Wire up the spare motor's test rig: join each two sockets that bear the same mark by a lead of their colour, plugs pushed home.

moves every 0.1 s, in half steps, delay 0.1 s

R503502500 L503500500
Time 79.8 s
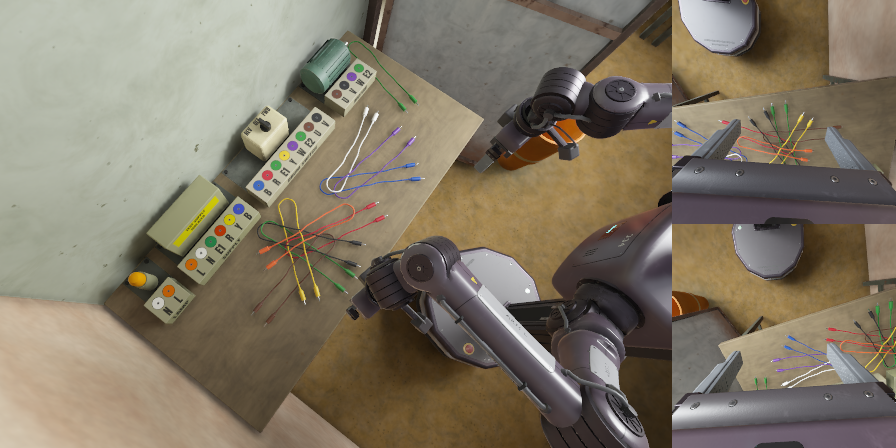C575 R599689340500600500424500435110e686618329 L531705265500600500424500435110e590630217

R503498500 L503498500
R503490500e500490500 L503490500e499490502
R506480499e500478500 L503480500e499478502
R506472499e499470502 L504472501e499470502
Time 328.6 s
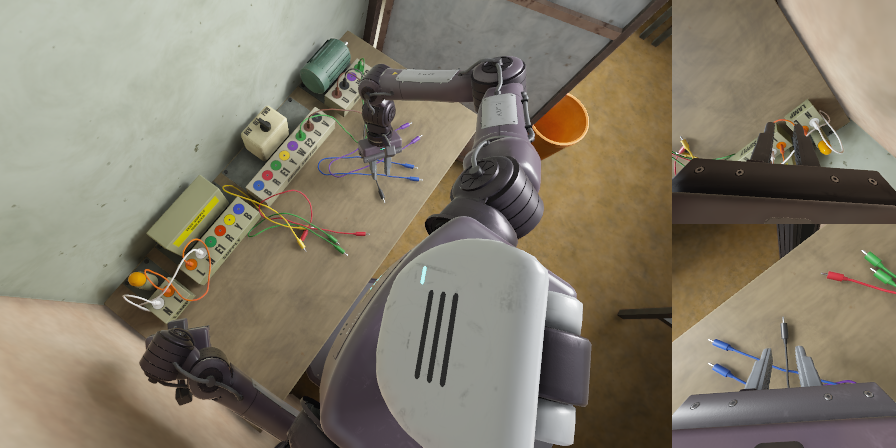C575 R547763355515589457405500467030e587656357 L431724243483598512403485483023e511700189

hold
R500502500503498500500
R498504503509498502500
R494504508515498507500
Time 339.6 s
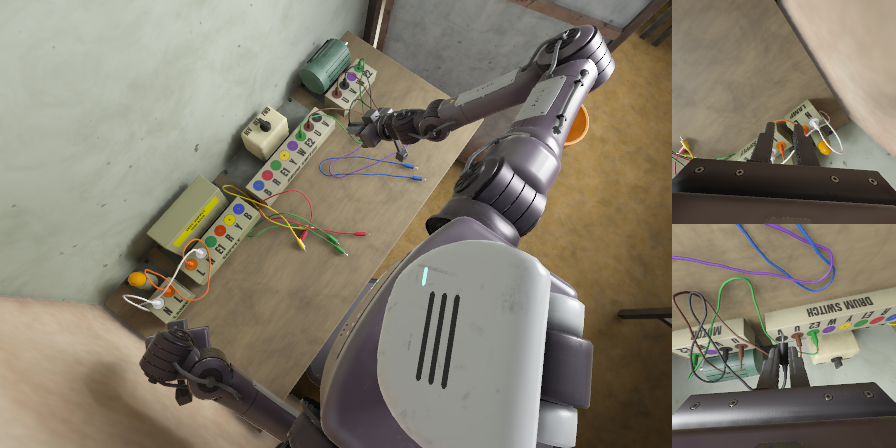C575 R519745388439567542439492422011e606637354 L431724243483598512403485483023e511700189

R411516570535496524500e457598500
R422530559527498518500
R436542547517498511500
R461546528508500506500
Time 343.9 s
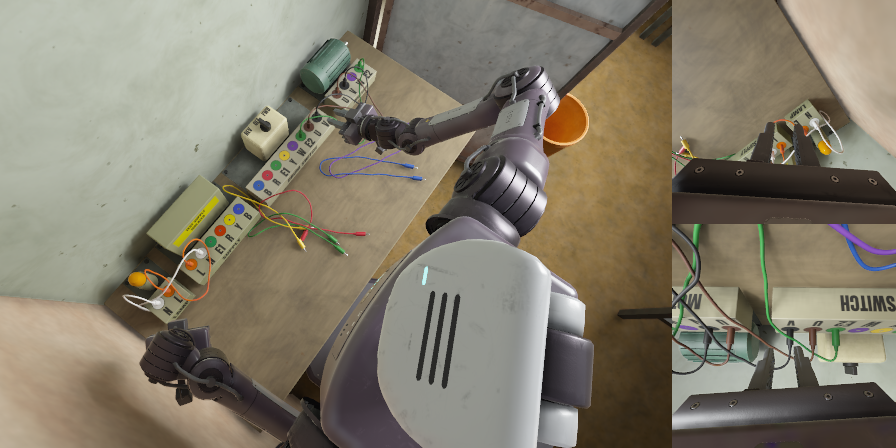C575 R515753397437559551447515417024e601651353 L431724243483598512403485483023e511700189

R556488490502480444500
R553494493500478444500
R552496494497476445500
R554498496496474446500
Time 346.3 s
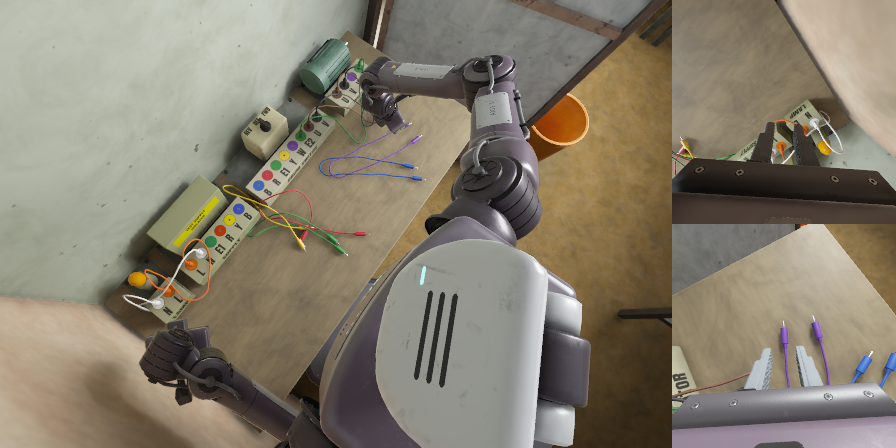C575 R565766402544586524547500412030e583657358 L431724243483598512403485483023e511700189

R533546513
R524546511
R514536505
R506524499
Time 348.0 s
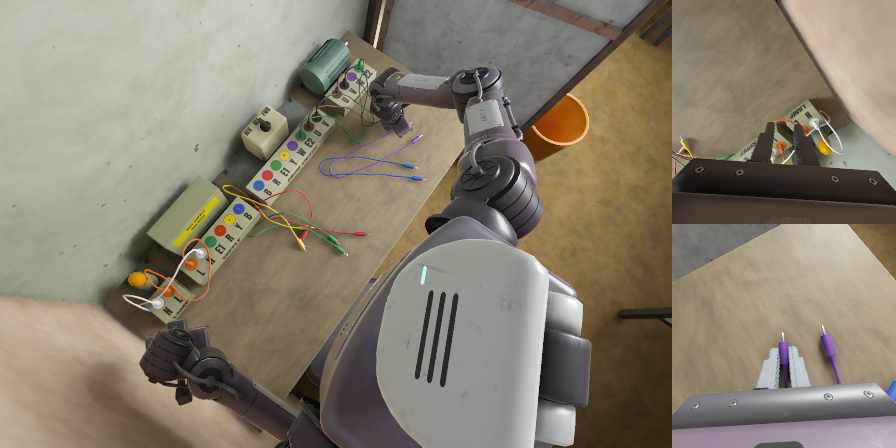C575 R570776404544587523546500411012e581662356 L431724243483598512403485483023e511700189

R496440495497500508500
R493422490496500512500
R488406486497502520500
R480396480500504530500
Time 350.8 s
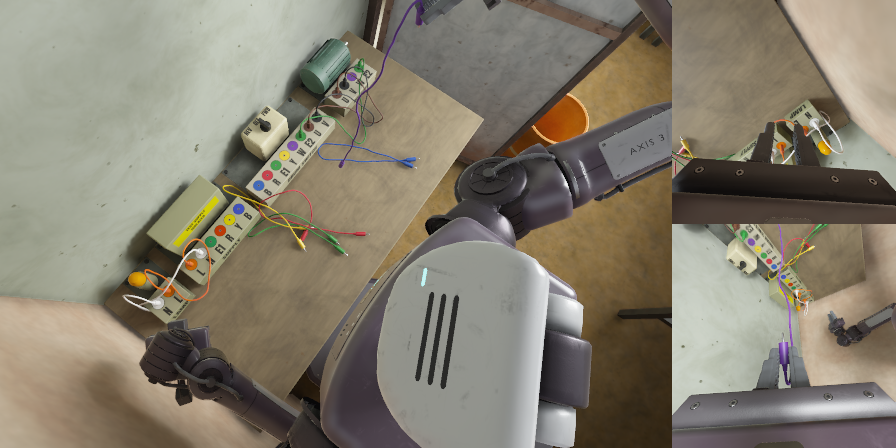C575 R542625369428564472537502407012e628595316 L431724243483598512403485483023e511701189

hold
hold
hold
hold
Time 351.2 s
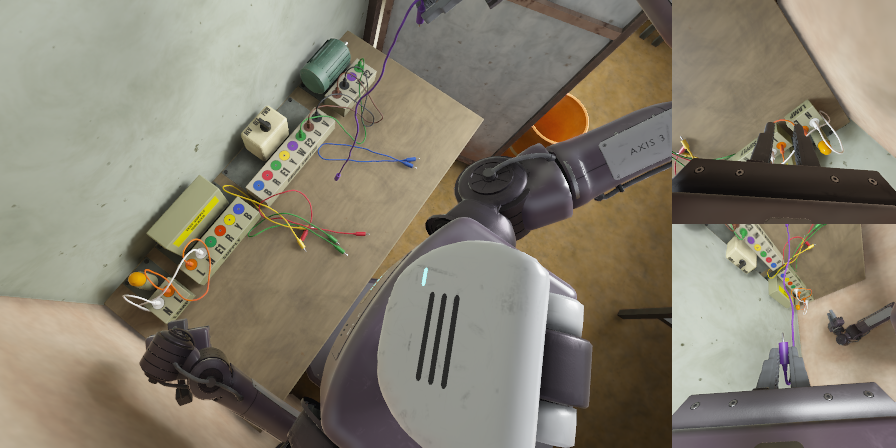C575 R542625369428564472537502407012e628595316 L431724243483598512403485483023e511701189

hold
hold
R510498510499504502500
R521494526496512502500
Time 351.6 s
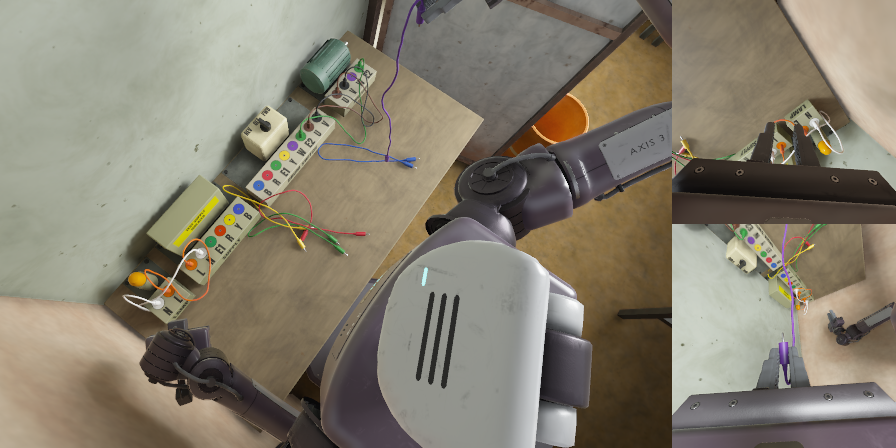C575 R543625370428563473536501407012e628595316 L431724243483598512403485483023e511701189

R536490545492520504500
R550490563489526504500
R559496578483530499500
R561508585478530496500
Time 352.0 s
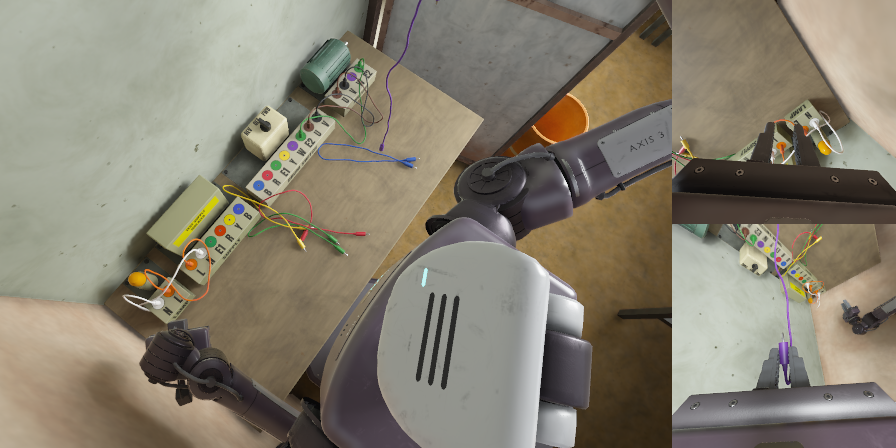C575 R553623384422560481518493402012e626592317 L431724243483598512403485483023e511701189

R550548573479524491500
R531588551483516487500
R509612522489510482500
R487620497496508479500
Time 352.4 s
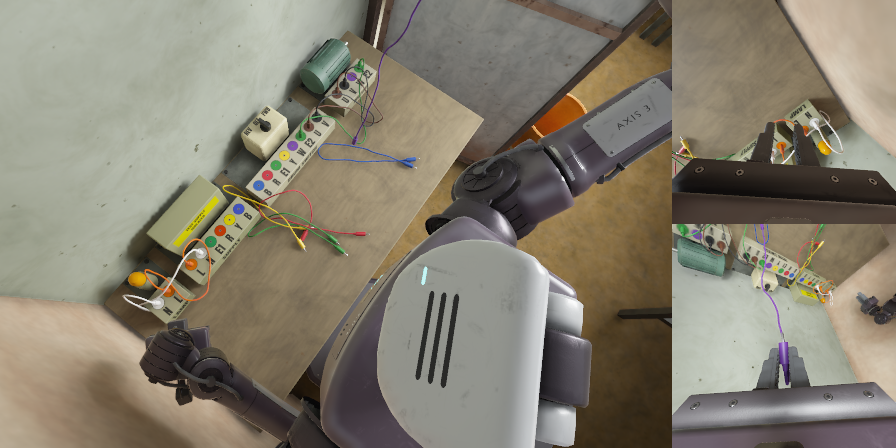C575 R560640397426565483504478402012e622592326 L431724244483598512403485483023e511701189

R470618480503508480500
R461614472507510480500e528546493
R452610471512516481500
R446606472515520484500
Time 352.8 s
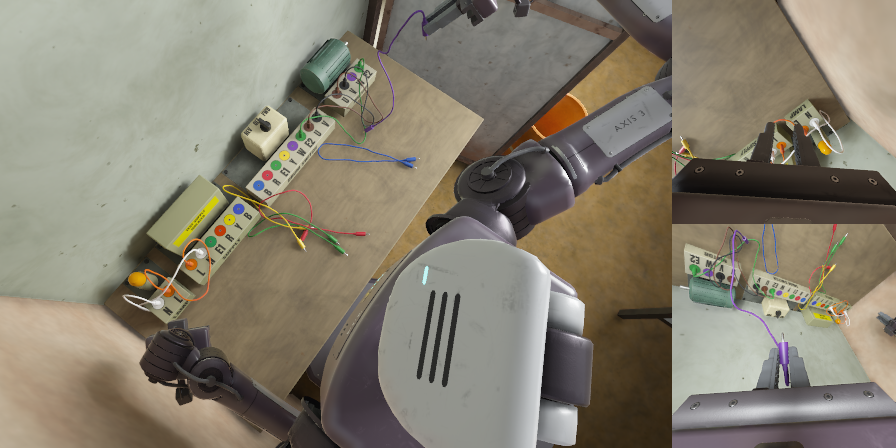C575 R552666392436576492492483402012e628603325 L431724243483598512403485483023e511700189

R443600472517522488500
R443598472517524491500
R440596469519524495500
R437596470520524497500
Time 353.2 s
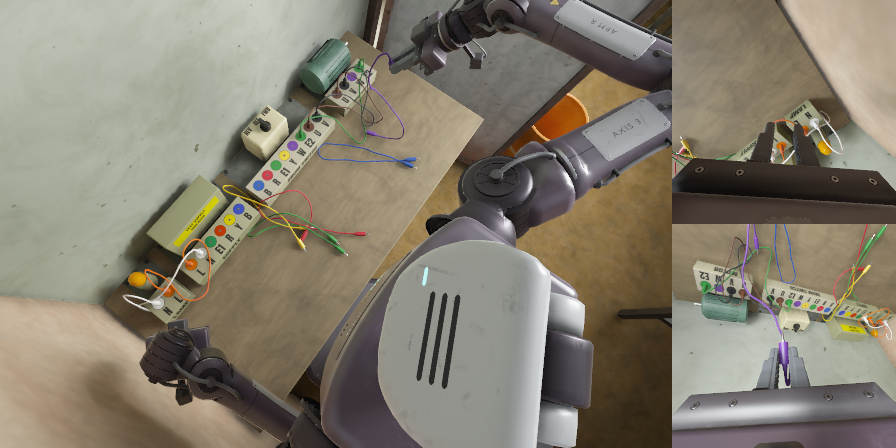C575 R538688386442580513474497403012e630609325 L431724243483598512403485483023e511700189

R435594473520524503500
R435594473520524507500
R432592473516522512500
R428592475514518518500
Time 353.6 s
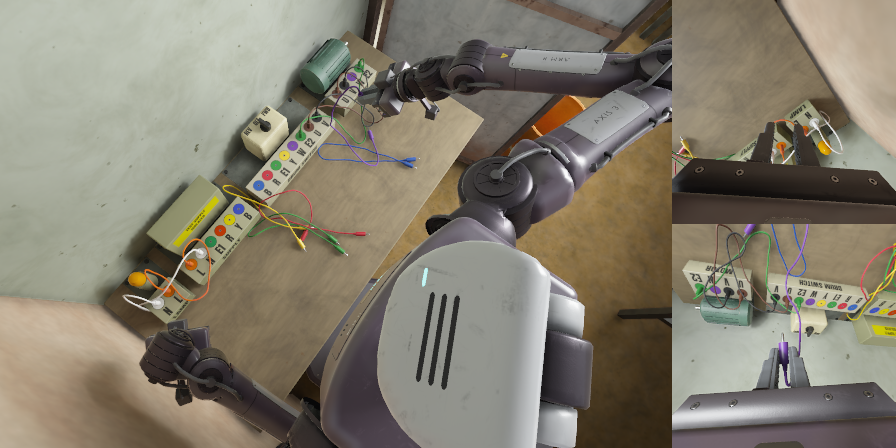C575 R523708380441574534457507410012e624616337 L431724243483598512403485483023e511700189

R426592479512514524500
R426590481508512529500
R424588487505508529500
R419588494505506526500
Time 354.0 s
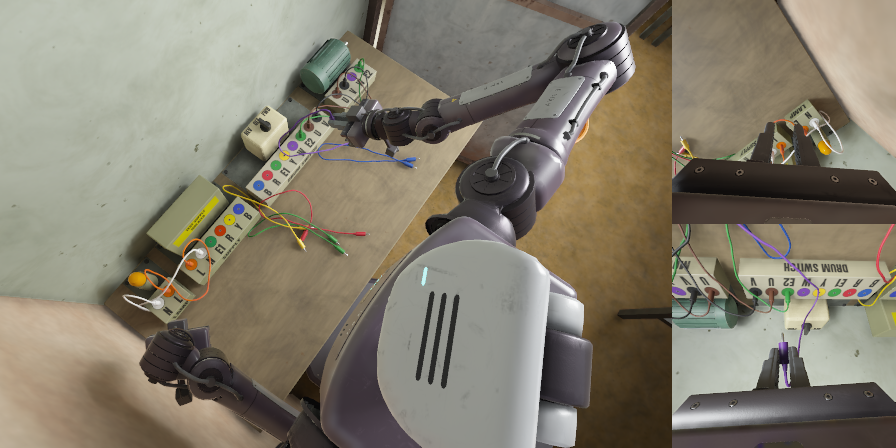C575 R506727377432559543448502415012e606632354 L431724243483598512403485483023e511700189

R414588500507508518500
R414586504506510509500
R426580509505508504500
R442574511503506500500e421564498
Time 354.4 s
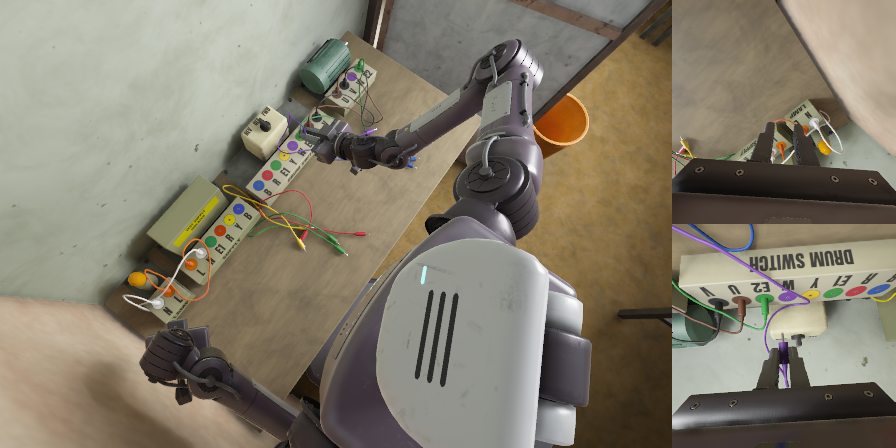C575 R487746378429550550442500418012e583653359 L431724243483598512403485483023e511700189

R464560510e441544495
R482544507500502500500
R496524502
hold
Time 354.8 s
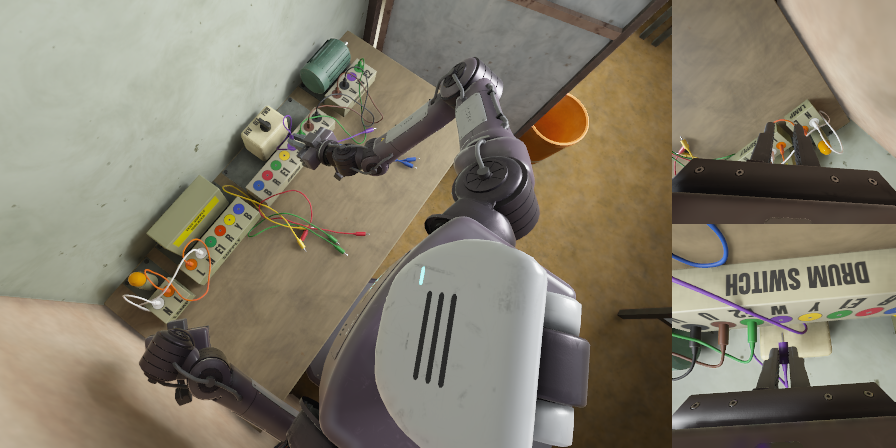C575 R481755379430550551441500419012e575660358 L431724243483598512403485483023e511700189

hold
hold
R500508500502500501500
R500516500
R501518498
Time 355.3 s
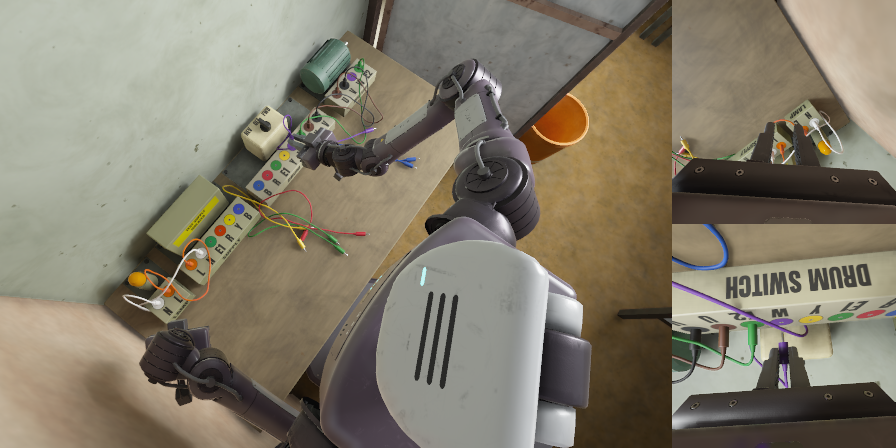C575 R481757380430550551441500419012e574662358 L431724243483598512403485483023e511700189

R501514498
R501512496
R501514496
R501516498
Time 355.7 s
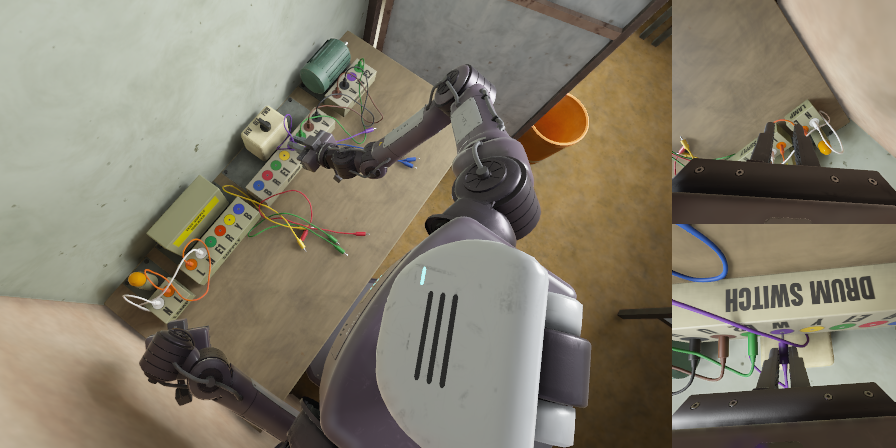C575 R481759380430550551441500419012e572664357 L431724243483598512403485483023e511700189

R501518498
R502520497
R504520495
R505524496
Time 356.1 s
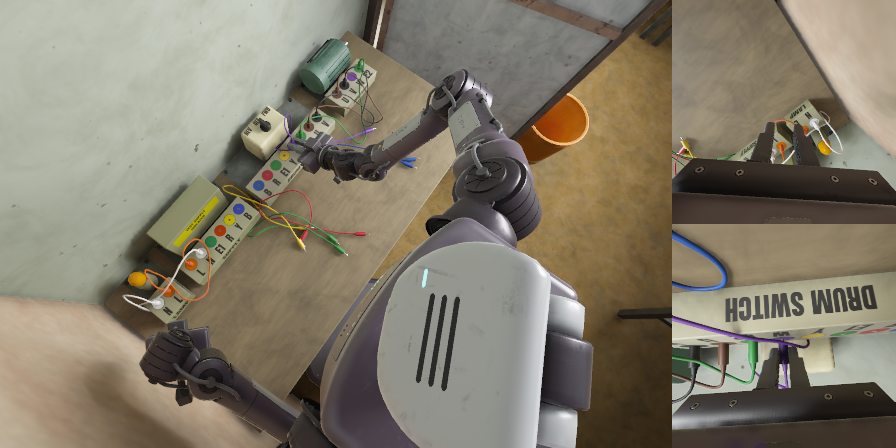C575 R481762380430548552440500420012e571666355 L431724243483598512403485483023e511700189

R505526496
R505522496
hold
R502514497
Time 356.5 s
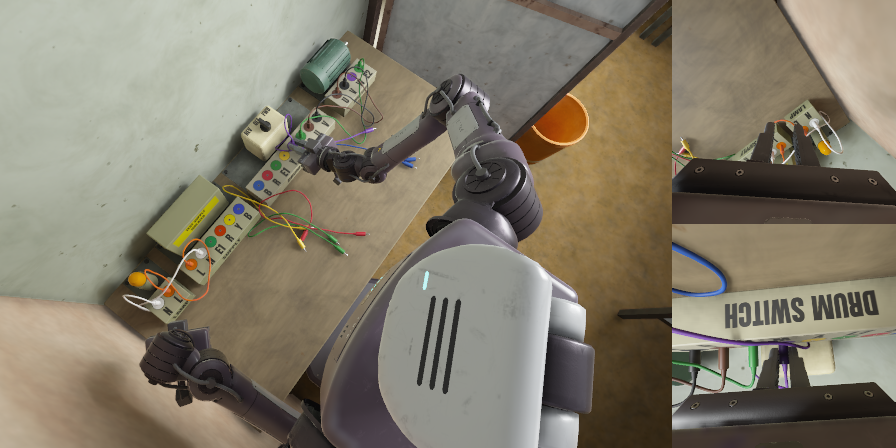C575 R481763380429547552440500420012e571667355 L431724243483598512403485483023e511700189

R501506498
R501502498
R501498498
hold
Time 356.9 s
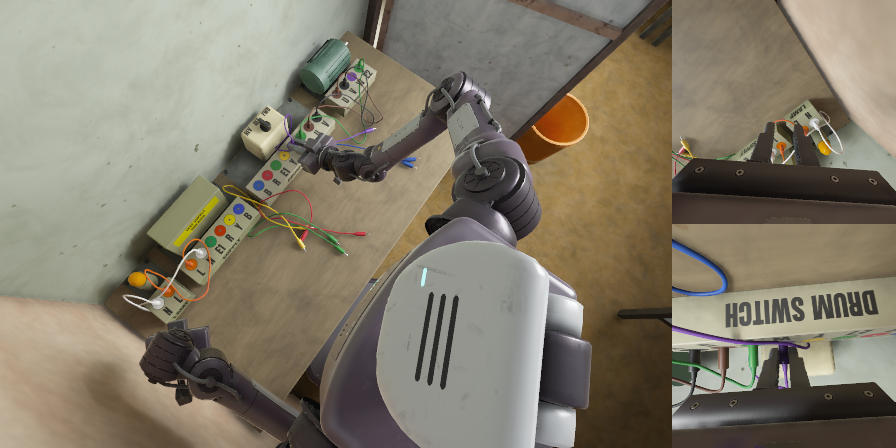C575 R481763380430549552441500419012e572666356 L431724243483598512403485483023e511700189

hold
hold
R501498498503500500512
hold
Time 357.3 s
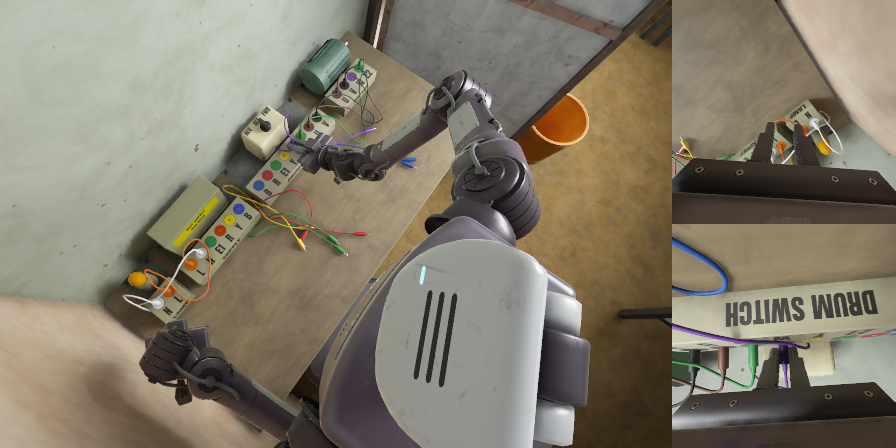C575 R481763379430550552441501419012e572666356 L431724243483598512403485483023e511700189

R501498498500500500500
hold
hold
hold
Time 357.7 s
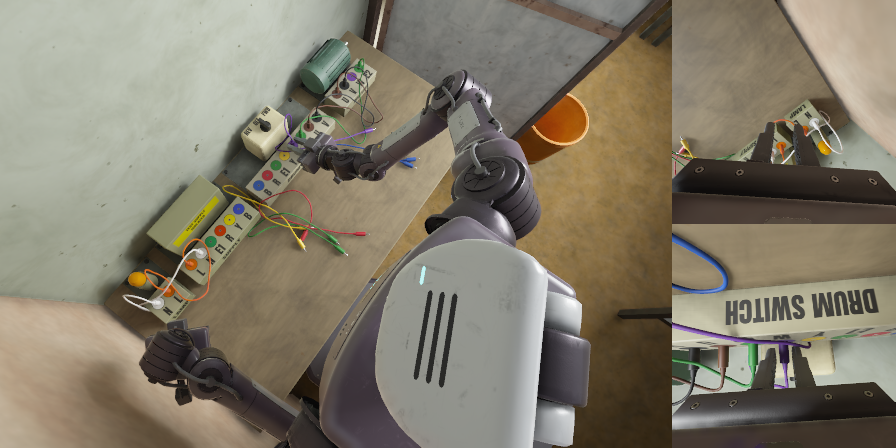C575 R481762380430550552441500419024e572665356 L431724243483598512403485483023e511700189

R502500497
R512492491
R525482484500500497500e517478511
R544468476501498488500e535458517
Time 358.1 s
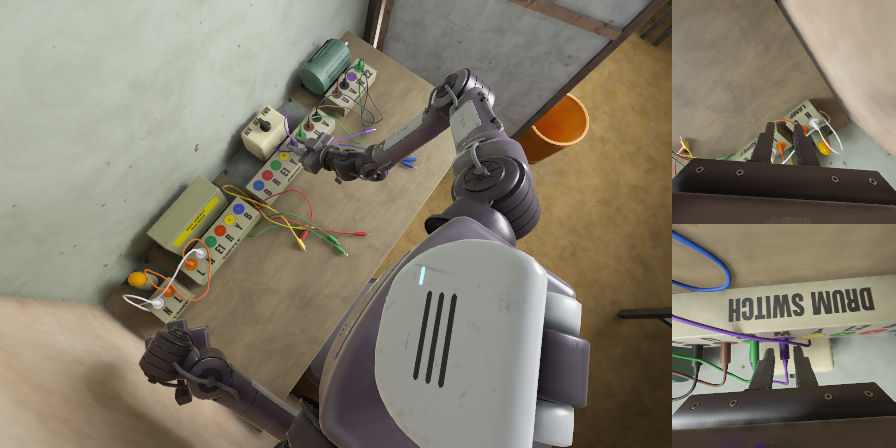C575 R484760378431551551441501419024e574663357 L431724243483598512403485483023e511700189

R563458473503496480500e555442517
R581466479501490468500e567430514
R593478488497486458500
R589492505494480452500
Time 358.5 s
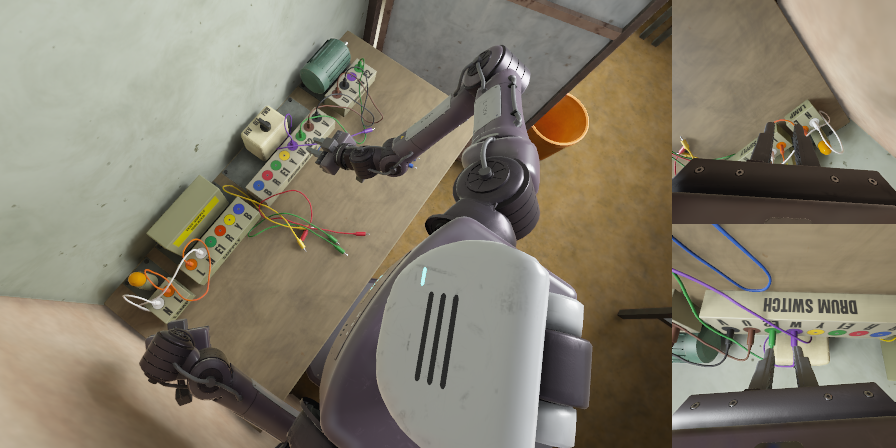C575 R501752374441565548448515416024e588648360 L431724243483598512403485483023e511700189

R580504524495476451500
R566508543496472452500
R550510556499468452500
R539510560502466451500
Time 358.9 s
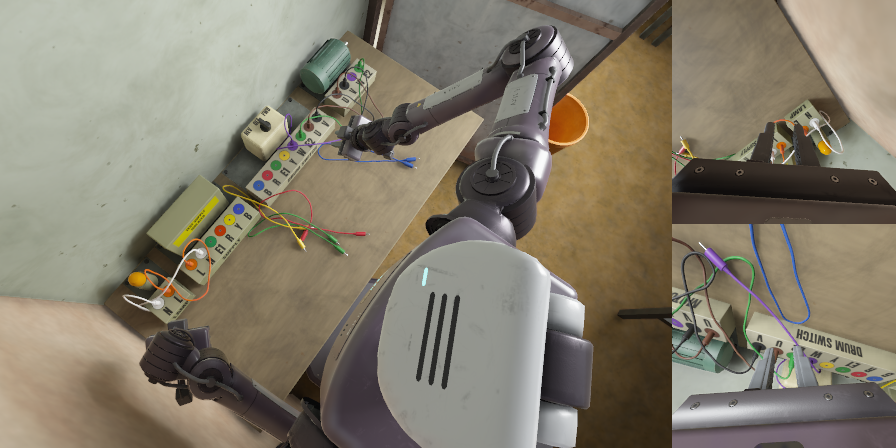C575 R516753383460585536475528407024e596638359 L431724243483598512403485483023e511700189

R530508556502468451506
R526508542499472449500
R524508528498474446500e433508522
R523508515497478445500e417508522
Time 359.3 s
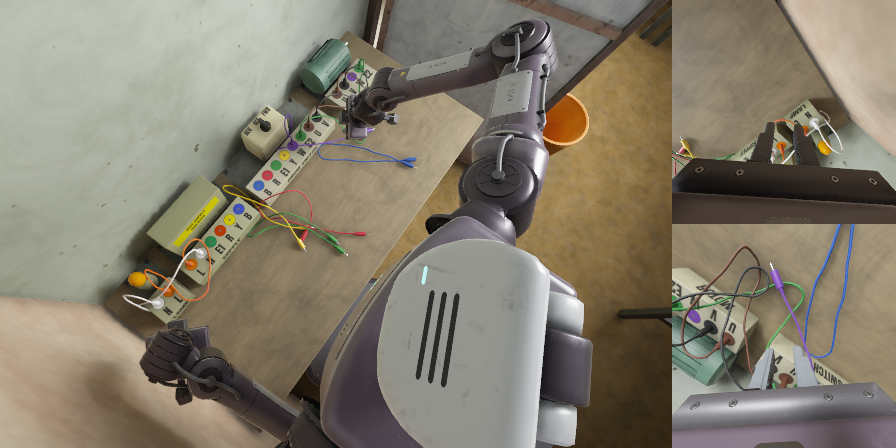C575 R522755392488595529509531405030e586639362 L431724243483598512403485483023e511700189

R522508507498482443500
R523510500497484442500
R524514498492484444500
R523520503489486452500
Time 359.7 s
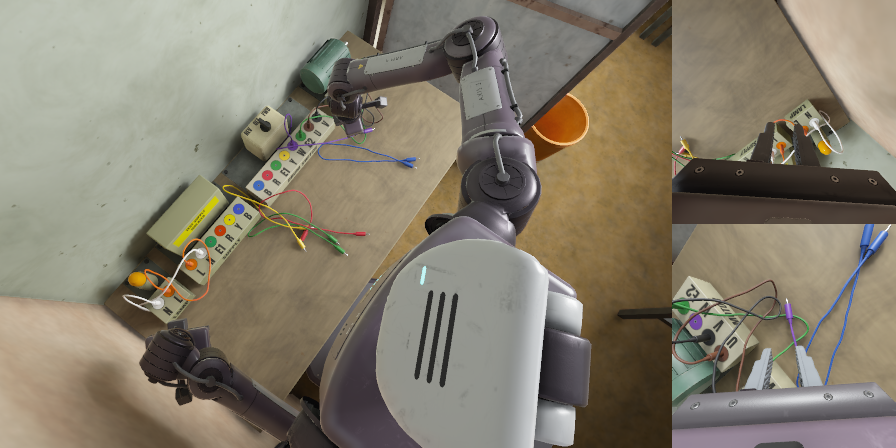C575 R527757394525593526533518407030e565644365 L431724243483598512403485483023e511700189

R522528507489486459500
R519528505490488470500
R512520501492494481500
R506510499
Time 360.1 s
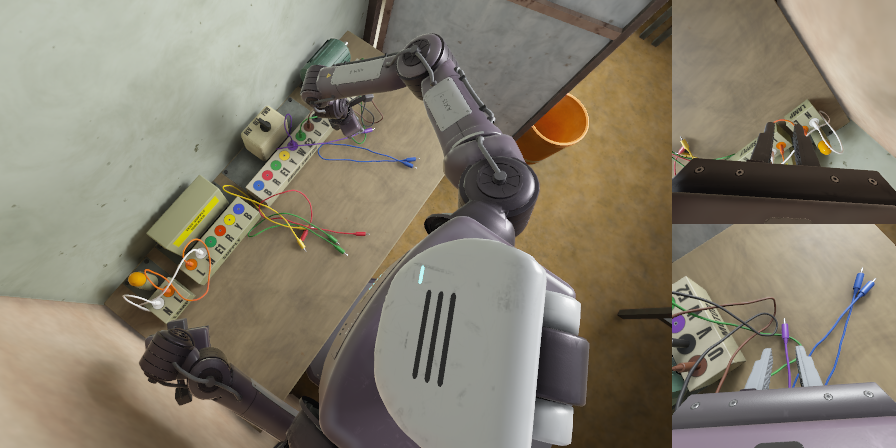C575 R531762395544587522543501410030e549651361 L431724243483598512403485483023e511700189

hold
R501502498500500500500
hold
hold
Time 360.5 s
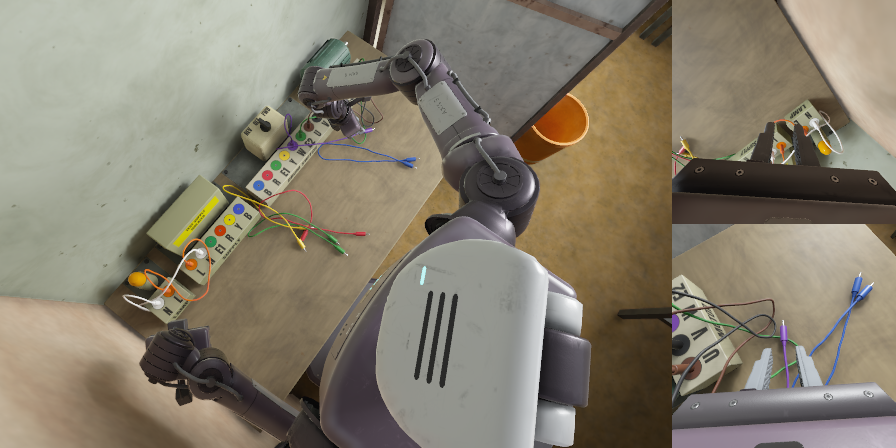C575 R531763395545587521543500410030e548652360 L431724243483598512403485483023e511700189

R506508502499500504500
R515516507497500510500
R526528509493502515500
R532536511491504518500
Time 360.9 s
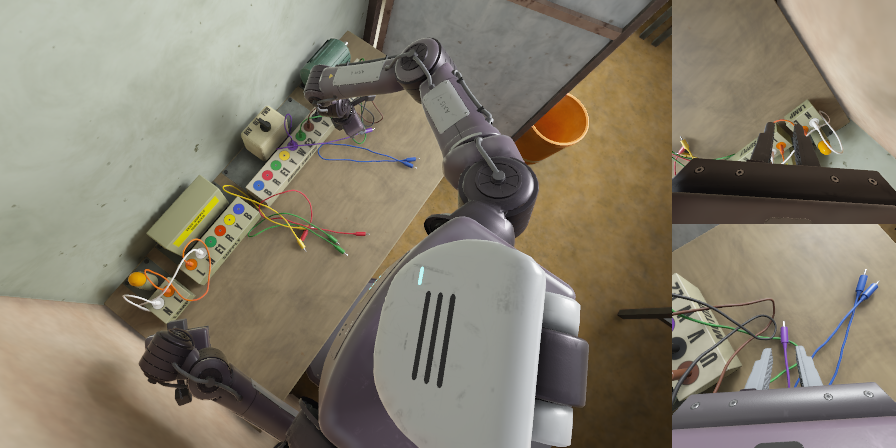C575 R534766397540590519542500409030e553652361 L431724243483598512403485483023e511700189

R532542511492502517500
R523542510495502514500
R512536504
R506526499499500504500
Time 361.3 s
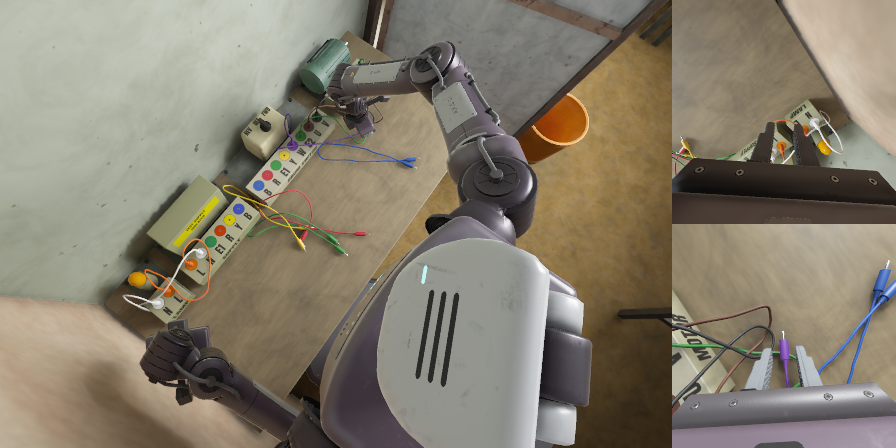C575 R539775399531594514541500409030e558655361 L431724243483598512403485483023e511700189

R501514498
hold
hold
R501500498500500500470
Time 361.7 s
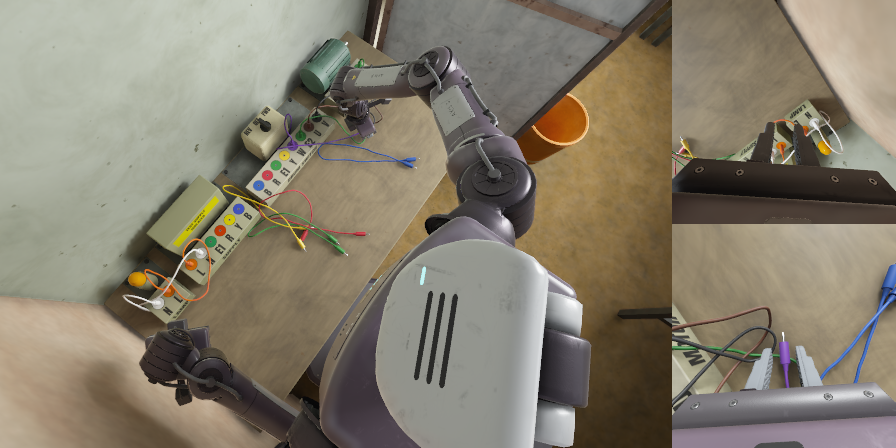C575 R540777399530594514541500409030e558656361 L431724243483598512403485483023e511700189

hold
hold
hold
hold
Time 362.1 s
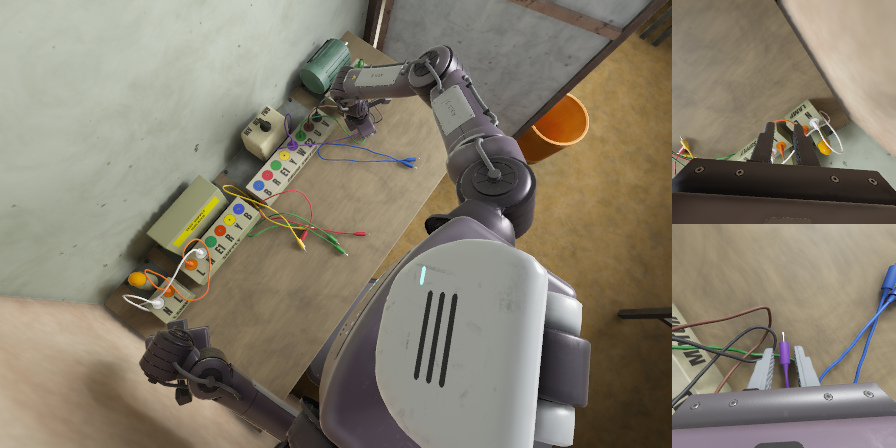C575 R540776399530594514541500409012e558656361 L431724243483598512403485483023e511700189

hold
hold
hold
R500484497
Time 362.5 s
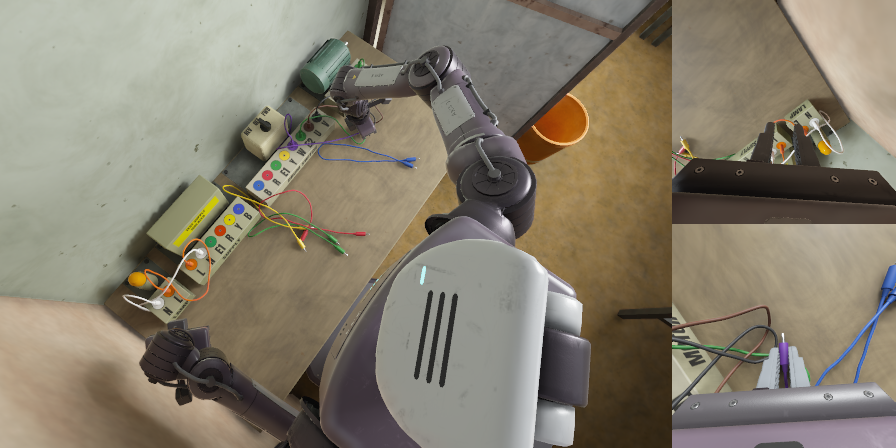C575 R540777399530594514541500409011e558656361 L431724243483598512403485483023e511700189

R500464500503502502500
R502442507510510510500e551450519
R505430514513520520500
R507434520513530530500
